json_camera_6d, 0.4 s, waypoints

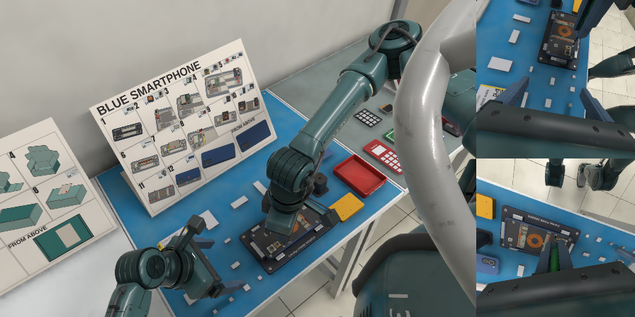R 97 156 714, 6 66 75, -38 71 -59, 12. L -31 214 695, 57 20 80, 59 58 -57, 100. Base. Camera 1525, -7 -66 -75
{"right": {"position": [0.097, 0.156, 0.714], "rotation": [0.923, 0.249, -0.292, -0.380, 0.709, -0.594], "gripper": 0.012}, "left": {"position": [-0.031, 0.214, 0.695], "rotation": [0.574, -0.790, -0.213, 0.586, 0.579, -0.567], "gripper": 0.100}, "base": [0.000, 0.000, 0.000]}

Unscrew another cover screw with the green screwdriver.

{"right": {"position": [0.097, 0.158, 0.713], "rotation": [0.860, -0.416, 0.295, 0.506, 0.624, -0.596], "gripper": 0.000}, "left": {"position": [-0.031, 0.214, 0.695], "rotation": [0.575, -0.788, -0.220, 0.582, 0.583, -0.567], "gripper": 0.100}, "base": [0.000, 0.000, 0.000]}
